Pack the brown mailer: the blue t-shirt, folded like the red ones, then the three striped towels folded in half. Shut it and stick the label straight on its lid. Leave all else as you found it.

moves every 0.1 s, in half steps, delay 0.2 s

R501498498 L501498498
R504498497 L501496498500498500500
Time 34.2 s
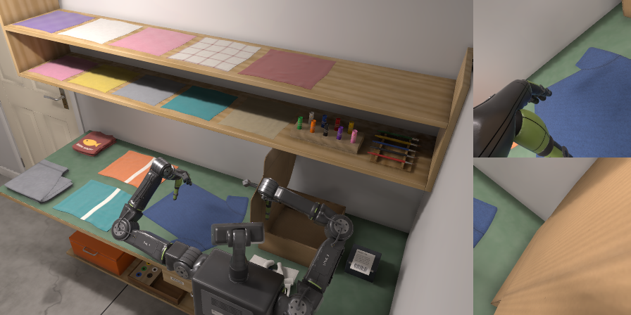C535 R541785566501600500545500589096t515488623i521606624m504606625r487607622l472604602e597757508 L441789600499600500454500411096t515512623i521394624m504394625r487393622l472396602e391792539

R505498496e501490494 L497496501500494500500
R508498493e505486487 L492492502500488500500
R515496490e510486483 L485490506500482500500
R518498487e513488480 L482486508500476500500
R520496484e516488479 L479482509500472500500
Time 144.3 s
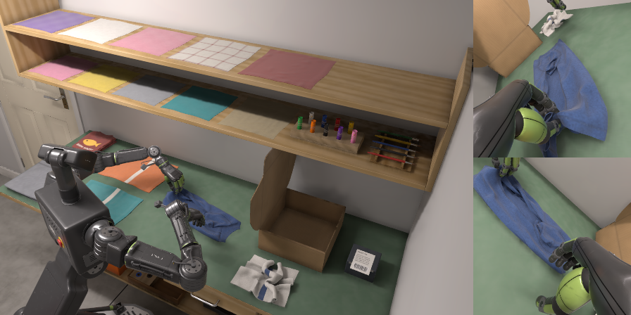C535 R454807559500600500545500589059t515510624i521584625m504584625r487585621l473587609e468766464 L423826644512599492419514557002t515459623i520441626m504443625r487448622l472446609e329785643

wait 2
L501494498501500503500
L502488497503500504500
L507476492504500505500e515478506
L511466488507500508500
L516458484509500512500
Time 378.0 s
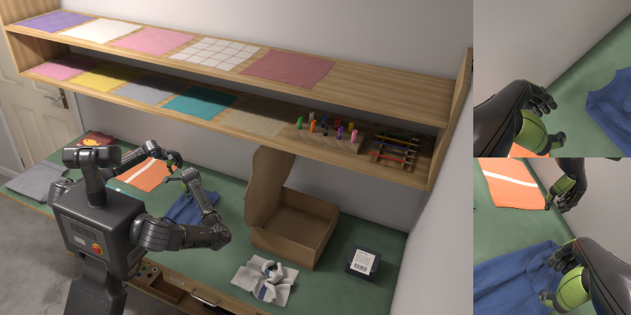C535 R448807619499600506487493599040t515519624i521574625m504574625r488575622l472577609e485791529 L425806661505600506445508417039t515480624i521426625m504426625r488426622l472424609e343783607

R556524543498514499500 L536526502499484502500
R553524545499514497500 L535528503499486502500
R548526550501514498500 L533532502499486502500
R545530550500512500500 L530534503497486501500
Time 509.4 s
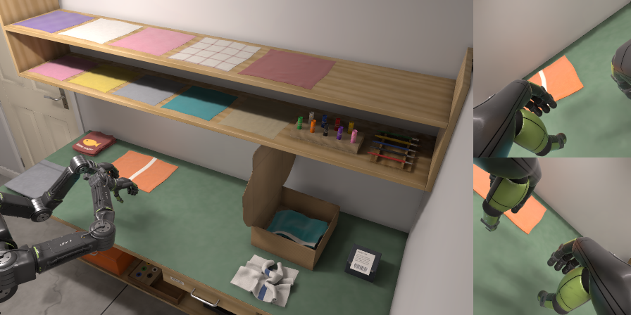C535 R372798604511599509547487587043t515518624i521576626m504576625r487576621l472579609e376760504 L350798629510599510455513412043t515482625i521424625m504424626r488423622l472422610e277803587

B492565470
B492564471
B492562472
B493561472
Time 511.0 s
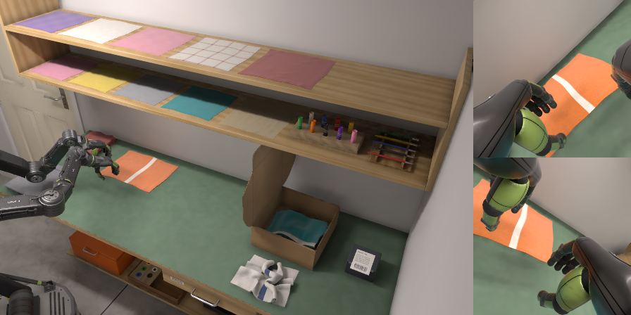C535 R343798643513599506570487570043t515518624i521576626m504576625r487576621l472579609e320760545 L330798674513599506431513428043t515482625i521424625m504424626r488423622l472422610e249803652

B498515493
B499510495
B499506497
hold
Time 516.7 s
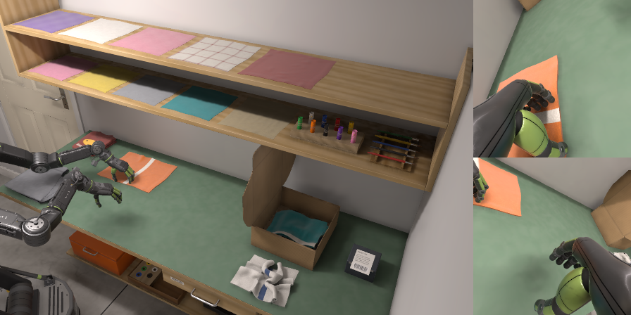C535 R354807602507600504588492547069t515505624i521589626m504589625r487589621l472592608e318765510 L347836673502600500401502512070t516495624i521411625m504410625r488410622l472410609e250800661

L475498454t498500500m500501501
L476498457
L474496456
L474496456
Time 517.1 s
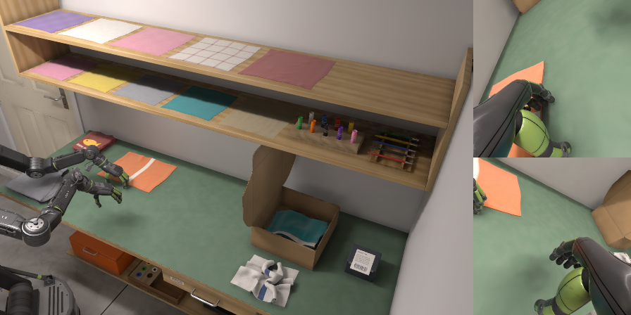C535 R354807602507600504588492547069t515505624i521589626m504589625r487589621l472592608e318765510 L342836663502600500401502512070t516496624i521411625m504411625r488410622l472410609e244805658

L476496457
L476498457
L477498455
L474498456500500500500
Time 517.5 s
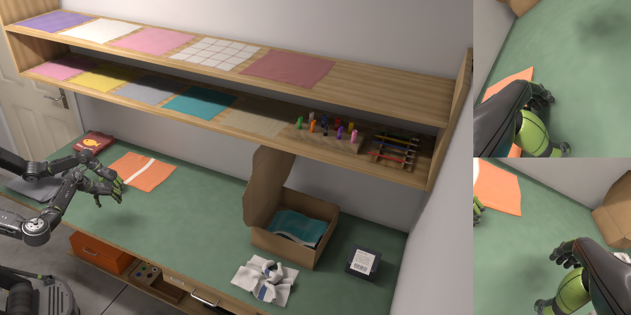C535 R354807602507600504588492547069t515505624i521589626m504589625r487589621l472592608e318765511 L337836654502600500401502512070t515496624i521411625m504411626r488410622l472410609e240809655

L474496456
L477496455e485510494
L475498454e485504506
L476498457e486506501
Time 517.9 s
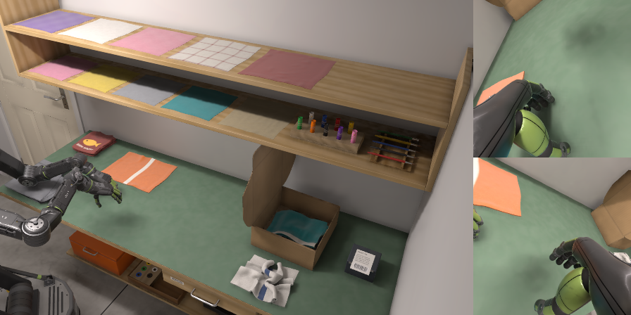C535 R354807602507600504588492547069t515505624i521589626m504589625r487589621l472592608e318765511 L332836644502600500401502513070t515496624i521411625m504411626r488410622l472410609e236813652

L476498457
L476498457
L476496457
L477498460e490504497
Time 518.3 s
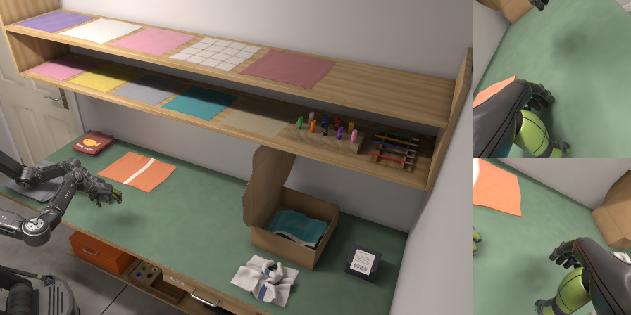C535 R354807602507600504588492547069t515505624i521589626m504589625r487589621l472592608e318765511 L327836634502600500401502513070t515496624i521411625m504411626r488410622l472410609e233815651

L481496464e494498510
L486498476e497498510
L492498486
hold
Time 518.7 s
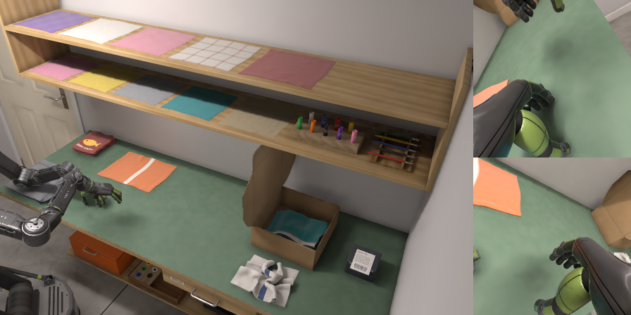C535 R354807602507600504588492547069t515505624i521589626m504589625r487589621l472592608e318765511 L324836627502600500401502513070t515496624i521411625m504411626r488410622l472410609e231815651

hold
hold
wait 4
L502492508
L506484517
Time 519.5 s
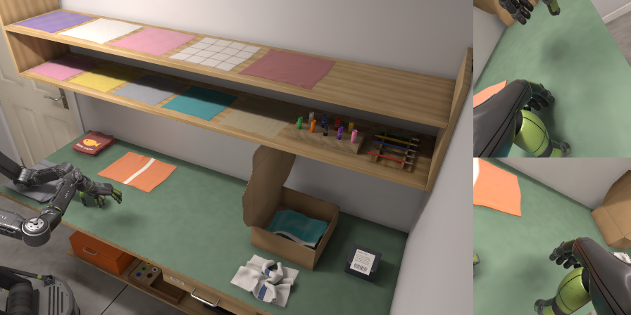C535 R354807602507600504588492547069t515505624i521589626m504589625r487589621l472592608e318765511 L323836626502600500401502513070t515496624i521411625m504411626r488410622l472410609e231815651

L515474531
L523466545
L529468559499500497500
L533476569
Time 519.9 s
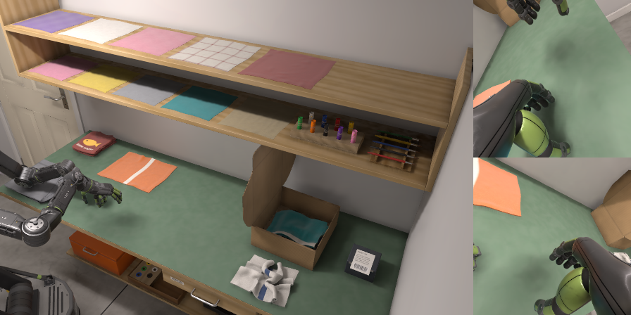C535 R354807602507600504588492547069t515505624i521589626m504589625r487589621l472592608e318765511 L326832631502600500401502513070t515496624i521411625m504411626r488410622l472410609e234812654

L536486575
L538494576
L540498580
L540500580
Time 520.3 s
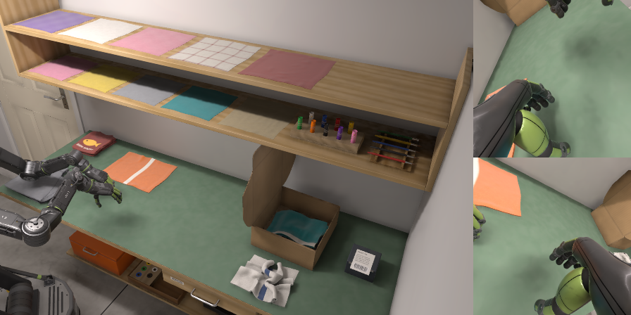C535 R354807602507600504588492547069t515505624i521589626m504589625r487589621l472592608e318765511 L334828646503600499401503512070t515496624i521411625m504411626r488410622l472410609e239807661

L541498582
L540498580
L538498576
L535500570
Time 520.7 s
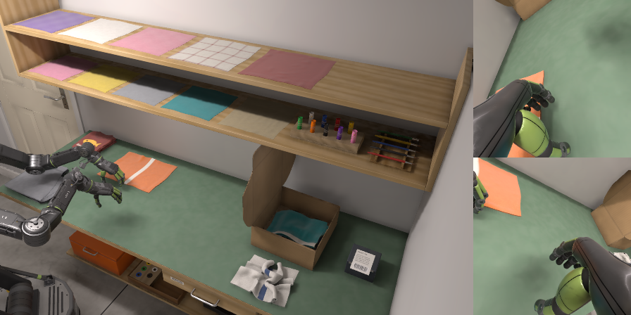C535 R354807602507600504588492547069t515505624i521589626m504589625r487589621l472592608e318765511 L343828665502600499401503512070t515496624i521411625m504411626r488410622l472410609e246799665

L530510558
L525522546503500499500
L516524529
L507518516
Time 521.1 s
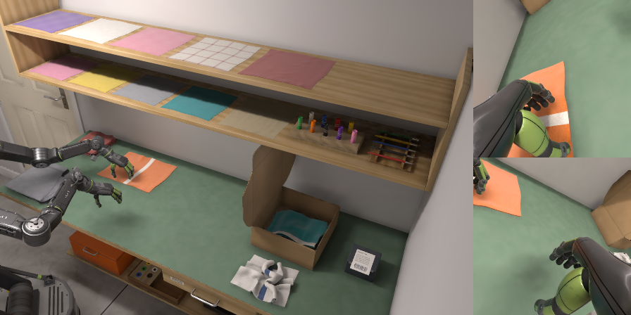C535 R354807602507600504588492547069t515505624i521589626m504589625r487589621l472592608e318765510 L350830679502600499401503512070t515496624i521411625m504411626r488410622l472410609e253792667

L502516505
L497514501
L498512499500500500500
L498508499
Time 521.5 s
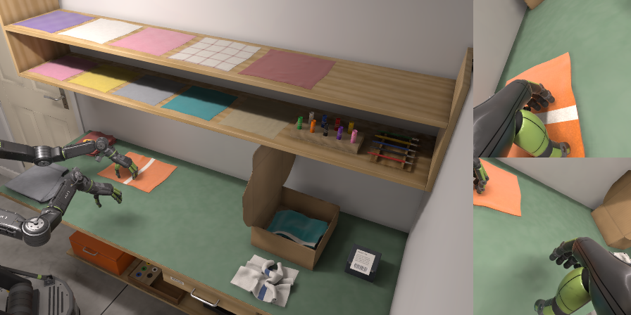C535 R354807602507600504588492547069t515505624i521589626m504589625r487589621l472592608e318765510 L352835683503600500401503512070t515496624i521411625m504411626r488410622l472410609e255791666

L497506498
L497506498t500498500i500501500r500504500l500502500
Lt500491500i499505500m500502499r500506500l500505500
Lt501483500i499509500m500504499r500506500l500504500
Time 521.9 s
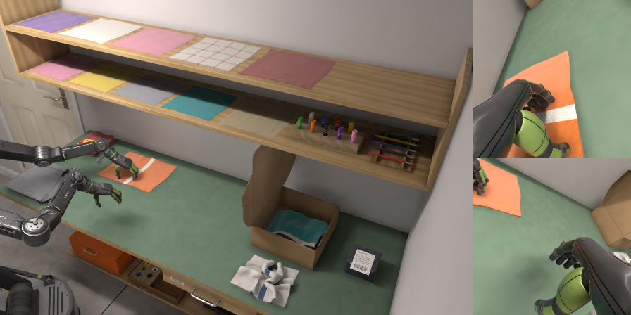C535 R354807602507600504588492547069t515505624i521589626m504589625r487589621l472592608e318765511 L352835683503600500401503512070t515496624i521411625m504411626r488411622l472410609e255791666

Lt501476499i499512500m500506499r500504500l500502499
Lt501476499i500510500m500507500r500503500l499500498
Lt501477498i500508500m500506500r500504500l499502498
Lt501479497i500508499m500508500r500507500l499505499
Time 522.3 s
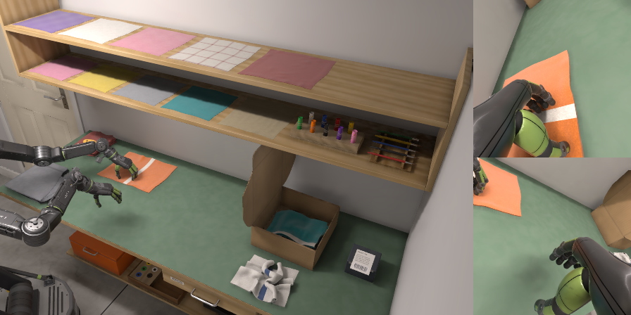C535 R354807602507600504588492547069t515505624i521589626m504589625r487589621l472592608e318765511 L351835683502600500401502512057t515490625i520421625m504416625r488417622l473417611e255790666

L501504498499500497500t501480496i500509498m500508499r500508500l500507500
L499504497t501481496i500509498m500508499r500508500l500507500
Lt501486497i500508499m500508499r500507500l500507500
Lr500506500l500506500
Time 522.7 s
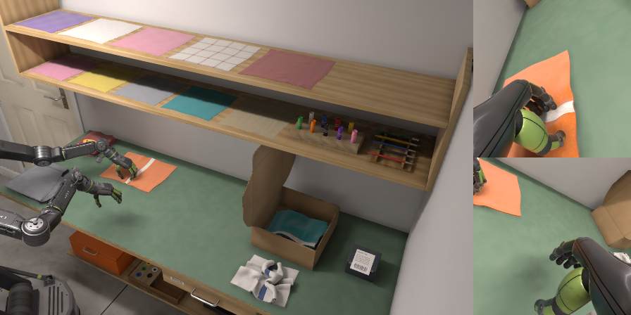C535 R354807602507600504588492547069t515505624i521589626m504589625r487589621l472592608e318765511 L352836683503600500401503512029t516471622i520429624m504424624r488425622l472423609e255791666

Lt501493499i500507499m500506500r500506500l500505500
Lt500495499i500507499m500506500r500505500l500505500
Lt500495499i500507499m500506500r500505500l500504500
Lt500495499i500507499m500506500r500504500l500504500
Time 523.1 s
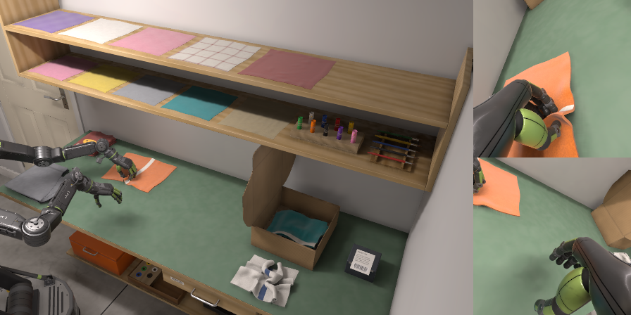C535 R354807602507600504588492547069t515505624i521589626m504589625r487589621l472592608e318765510 L352836683503600500401503512013t516461620i520435624m504431624r488432622l472430609e255791666

L496500500500500500500t501495499i500507499r500504500l500504500
Lt501494498m500505499r500504500l500504500
Lt501495499i500506499r500504500l501504500
Lt500498500i500504499
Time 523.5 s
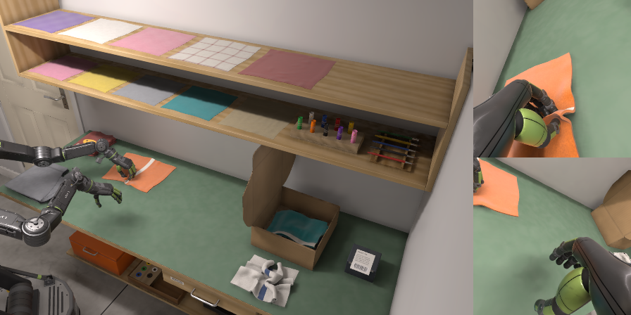C535 R354807602507600504588492547069t515505624i521589626m504589625r487589621l472592608e318765510 L352836683504600499401504512006t516458621i521439624m504436624r488437622l472435609e255791666

Lt500502501i500503500m500502500r500503500l500502500
Lt499504502i500502500m500501501l500502500
Lt499505502i500501500
Lt499505502r500502499l500502500
Lr500502499l500502500
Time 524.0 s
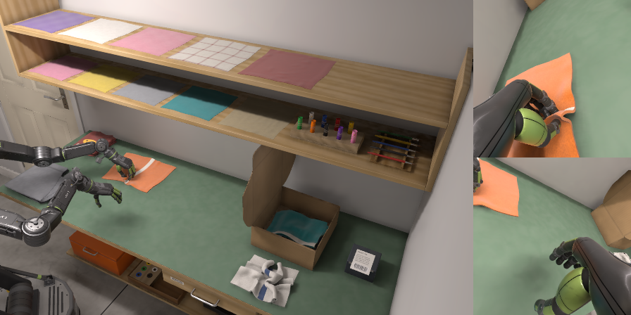C535 R354807602507600504588492547069t515505624i521589626m504589625r487589621l472592608e318765510 L352836683504600499401504512008t516461623i521439625m504438625r488442622l472441609e255791666

Li500501500
Lt500501500i500502500m500501500r500502500
Lt500499500i500503500
Lt501494498i500506498m500503499
Lt501487495i500509497m500505498
L494500499t501486495i500510497m500506498r500501500l500501500
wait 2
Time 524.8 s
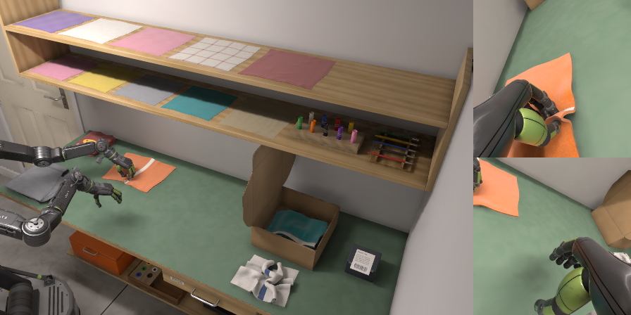C535 R354807602507600504588492547069t515505624i521589626m504589625r487589621l472592608e318765510 L352836683504600499401504512003t516459622i521441624m504441624r487443622l472442609e254791666

Li499509497r500502500l500501500
Lt501487495m500505499l500501500
Li499510497
Ll500501500
Lr500502499
Lm500505498l500501500
L495496497t501486494i500510496
L493490492r500501500
L487488482
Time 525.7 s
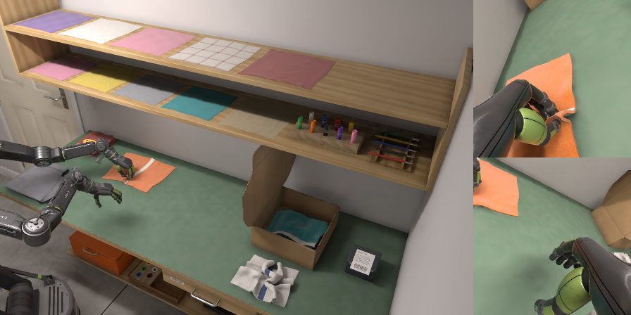C535 R354807602507600504588492547069t515505624i521589626m504589625r487589621l472592608e318765510 L352835683503600499401504512002t516459623i521442625m504442625r487446621l472444609e254791666

L483488472
L479492463
L476494457
L475496454
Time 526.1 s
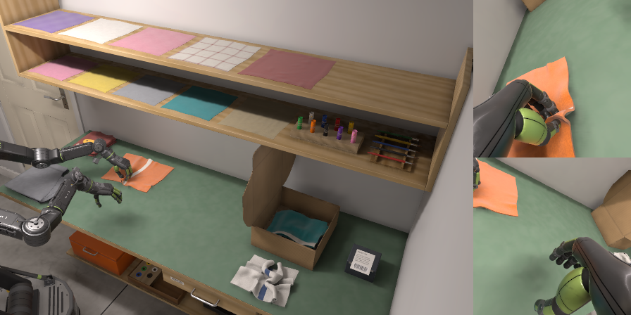C535 R354807602507600504588492547069t515505624i521589626m504589625r487589621l472592608e318765510 L349834677503600500401503512002t516459622i521442625m504442625r487447622l472445609e250795666

L475498454
L474498451
L473496450
L473496450
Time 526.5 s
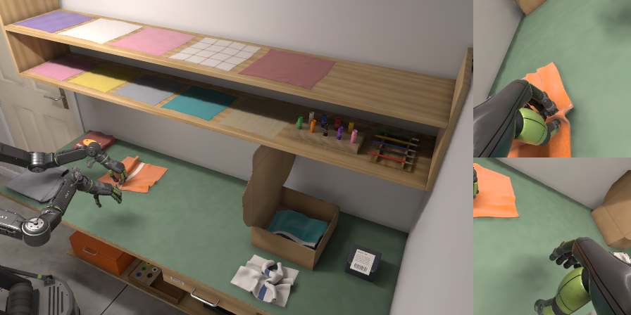C535 R354807602507600504588492547069t515505624i521589626m504589625r487589621l472592608e318765510 L344834667503600500401503512002t516459622i521442625m504442625r487447622l472445609e245801664

L473496450
L472498448
L470498447
L469498444
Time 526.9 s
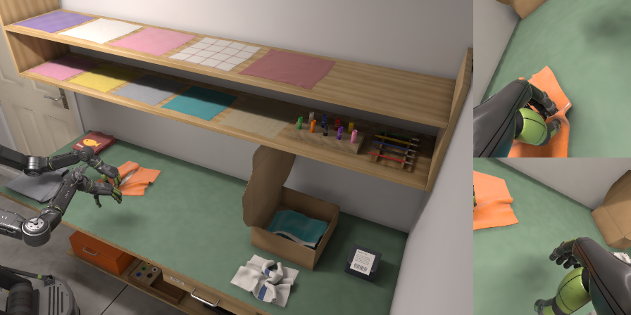C535 R354807602507600504588492547069t515505624i521589626m504589625r487589621l472592608e318765511 L338834656503600500401503512002t516459622i521442625m504442625r487447622l472445609e240806662

L469496444
L469496444
L469496441
L467498440
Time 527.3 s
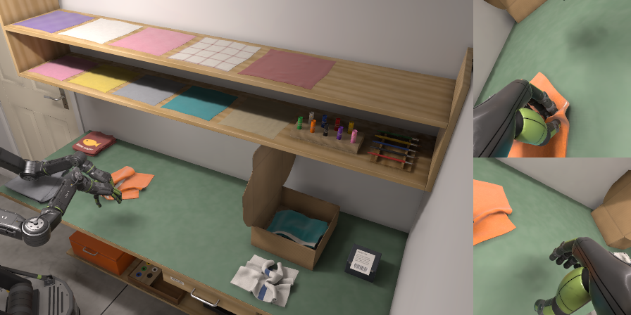C535 R354807602507600504588492547069t515505624i521589626m504589625r487589621l472592608e318765511 L332834644503600500401503512002t516459622i521442625m504442625r487447622l472445609e235810658

L466498438498498499500
L469498441
L473496450500500500500
L479498463
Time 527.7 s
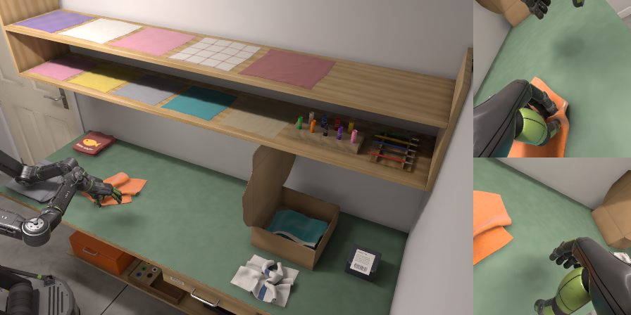C535 R354807602507600504588492547069t515505624i521589626m504589625r487589621l472592608e318765511 L325834631504600499401504512002t516459622i521442625m504442625r487447622l472445609e231814653

L486498476
L492498489
hold
L498498499
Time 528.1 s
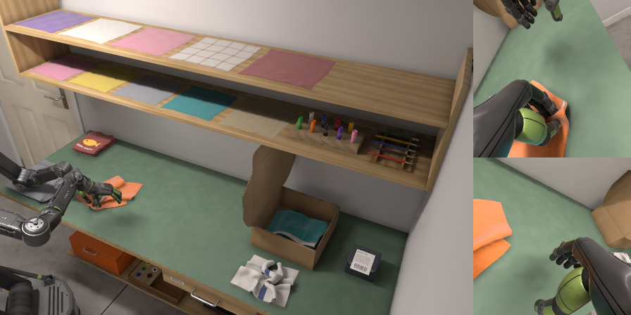C535 R354807602507600504588492547069t515505624i521589626m504589625r487589621l472592608e318765511 L322834625504600500401504512002t516459622i521442625m504442625r487447622l472445609e230816650

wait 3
L498500499t501488495i499509497
L498502499t500496499i500503499m500500499r500495500l500496500
Lt500513501i500490500m500489500r500489500l499487501
Lt499519502i500486501m500486501r500485500l500483500
Lt499521502i500486500m500487501
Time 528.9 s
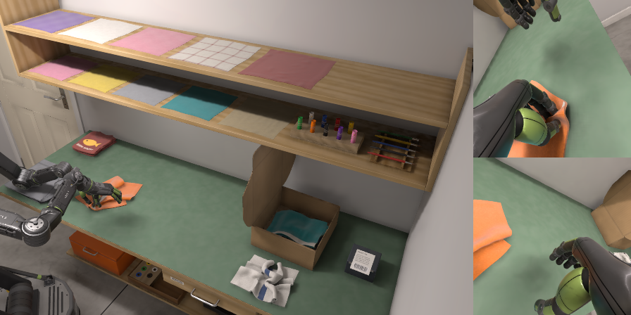C535 R354807602507600504588492547069t515505624i521589626m504589625r487589621l472592608e318765511 L322834625504600500401504512003t516460623i521441625m504441625r487444622l472443609e230816650

Lt500511501i500493500m500494500r500491500l501492499
Lt500503500m500498500r500495500
hold
Li500501500
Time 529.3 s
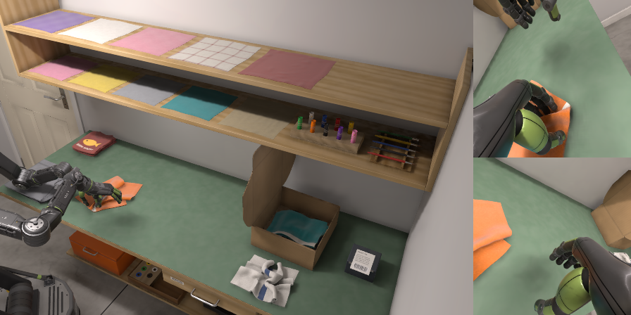C535 R354807602507600504588492547069t515505624i521589626m504589625r487589621l472592608e318765511 L322834625504600500401504512036t515479624i521428625m504428625r487430622l472427609e230816650

Lt500505500i500495500m500495500r500494500l500494500
L497494501t500507500i500493500m500493500r500492500l500492500
L497490501t500506500i500494500m500495500r500494500l500494500
L499482502t500505500i500496500m500496500r500496500l500496500
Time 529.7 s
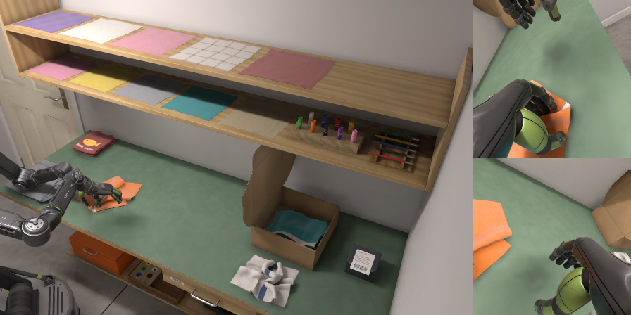C535 R354807602507600504588492547069t515505624i521589626m504589625r487589621l472592608e318765511 L322834625504600500401504512043t515482624i521424625m504424625r487424622l472421609e230816650

L499474502t500505500i500496500m500495500r500495500l500496500
L496458503i500496500l500496500
L496442507t500504500i500496500m500496500r500496500l500496500
L496438516500496500500
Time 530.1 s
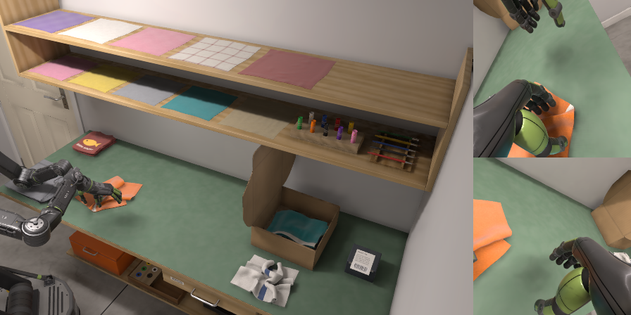C535 R354807602507600504588492547069t515505624i521589626m504589625r487589621l472592608e318765511 L322829626504600500401504512055t515488624i521419625m504418625r487417622l472415609e232815651

L496444523500490500500
R496496507 L499448531501486498500i500499500
R491494516t500502500i500501500r501500500l500499500 L503450540499484497500
R486492529t500501500i500499500m500499500 L504454550499484497500
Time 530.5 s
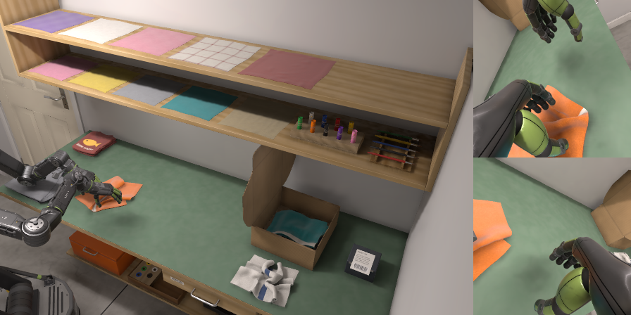C535 R354807602507600504588492547069t515505624i521589626m504589625r487589621l472592608e318765511 L322816630505600500400504506059t515490624i521416625m504416625r487416622l472413609e237812653

R483490543501498498500t500502500i500498500m500498500r500498500l500498501 L506458563501484498500
R478488556t501506500 L508464573501484498500
R475486562500496500500t500502500i500497500m500497500r500497500l500497501 L513468580501484498500
R473484565t500506500m500498500l500498500 L514472590501484498500
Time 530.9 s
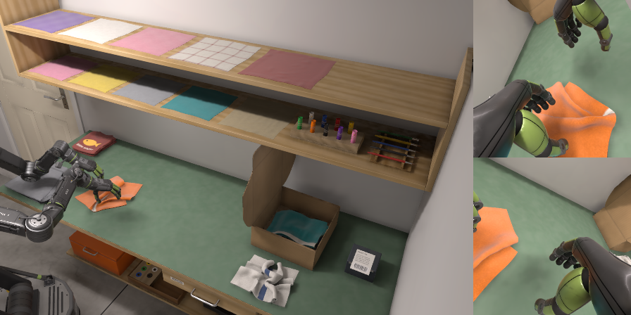C535 R351805611507600505587491548066t515507624i521588626m504588625r487588621l472590609e319766519 L324807643506600501400506493059t515490624i521416625m504416625r487416622l472413609e240808658

R474486563500496500500t500499500i500498500m500497500r500498500l500498500e500488562 L515476597499484497500
R476488555t500504500m500499500 L516484596501486498500
R478488547501498498500t500499500i500501500r500499500 L514490586501488498500
R484490532501498498500i500499500m500499500 L510492560501492498500
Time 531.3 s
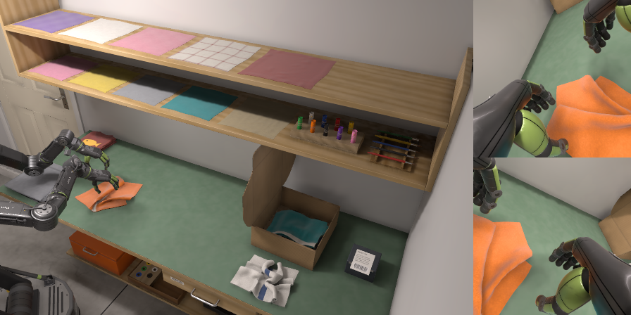C535 R345803625507600504586492550060t515510624i521585626m504585625r487586621l472587609e319764532 L327803664507600501402507482059t515490624i521416625m504416625r487416622l472413609e241803665

R492494518 L505496537501494498500
L501498514
R498498499
L499496497
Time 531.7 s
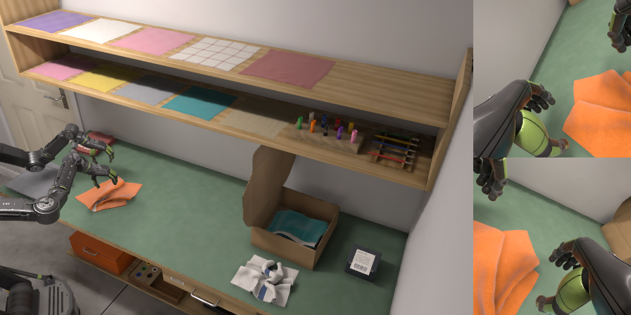C535 R343802630507600504585491551059t515510624i521585626m504584625r488585621l472587609e318763537 L329802674508600501403508477059t515490624i521416625m504416625r487416622l472413609e240801668

hold
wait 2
L500498496
hold
L498496495
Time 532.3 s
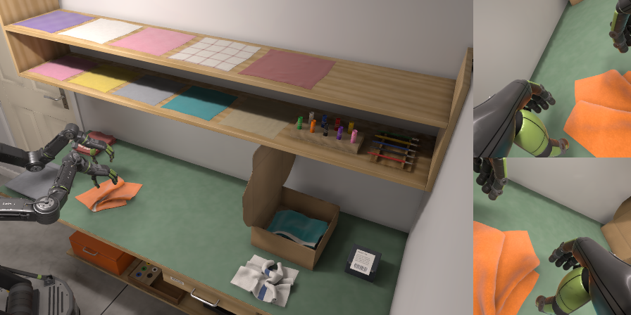C535 R343802630508600505585491551059t515510624i521585626m504584625r488585621l472587609e318764537 L329802674508600502403508477059t515490624i521416625m504416625r487416622l472413609e241801668

hold
hold
hold
B503497500
B511488500
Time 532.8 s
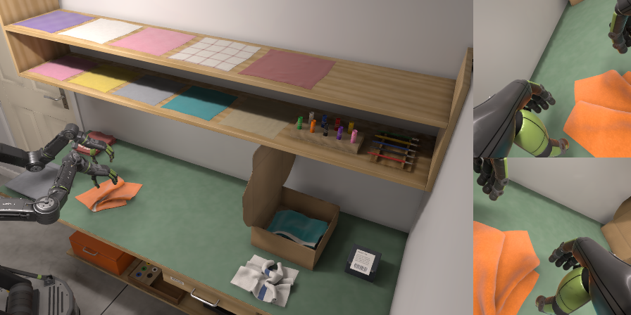C535 R343802630507600505585491551059t515510624i521585626m504584625r488585621l472587609e318764537 L329802674508600502403508477059t515490624i521416625m504416625r487416622l472413609e241801668

B521476500
B530467500
B533463499
B530466499
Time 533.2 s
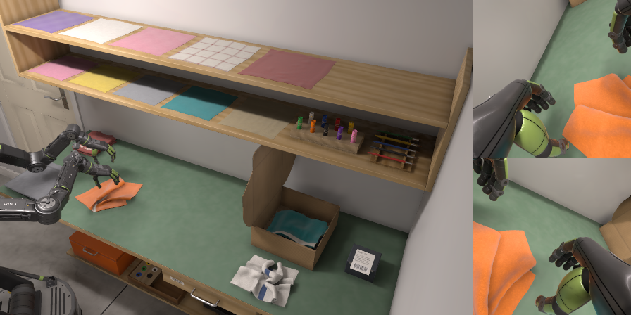C535 R350801626508600504585491551059t515510624i521585626m504584625r488585621l472587609e329764531 L336802670509600501403509477059t515490624i521416625m504416625r487416622l472413609e252801662

B523475500
B512487501
hold
hold
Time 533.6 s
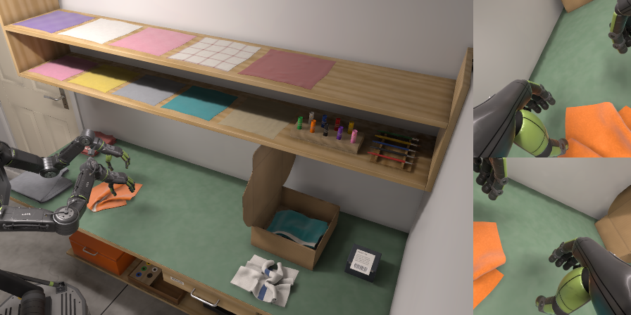C535 R369803616507600505586492551059t515510624i521585626m504584625r488585621l472587609e342763524 L355802660508600502403508478059t515490624i521416625m504416625r487416622l472413609e264801656

hold
hold
hold
R503500495
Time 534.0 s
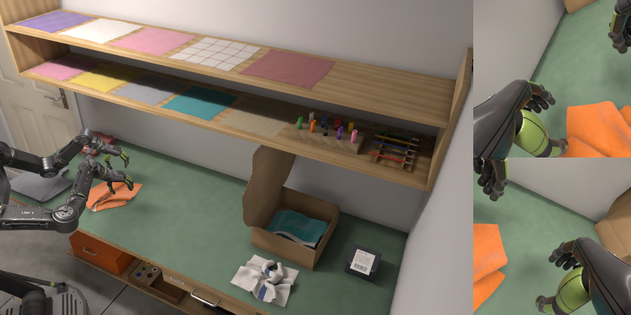C535 R366801618508600505585491551059t515510624i521585626m504584625r488585621l472587609e341763524 L351801662509600502403509477059t515490624i521416625m504416625r487416622l472413609e264801656

hold
hold
hold
R494502503 L502502501500502500500
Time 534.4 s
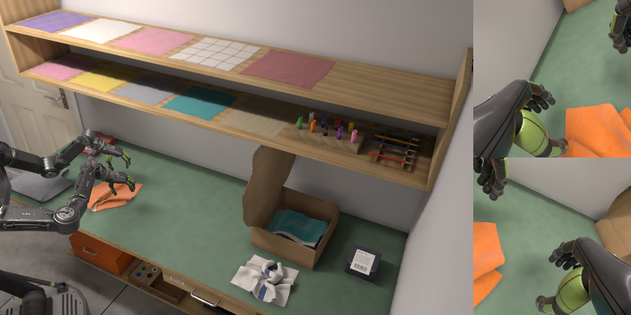C535 R367802617507600505585491551059t515510624i521585626m504584625r488585621l472587609e342764524 L353802661508600502403508477059t515490624i521416625m504416625r487416622l472413609e264801656

R491508509500502500500t500501500r500499500l500499500 L510510503500506500500i500501500l500501500
R481518517499504502500t500500501i500499500 L518520508501512503500
R469526526499506502500t500501500i500501500r500498500l500499500 L523530513501516503500t500498500r500501500l500501500
R464536532499508502500t500505500i500498500m500498500r500499500l500499500 L524540514501520503500t500499500i500501500m500501500
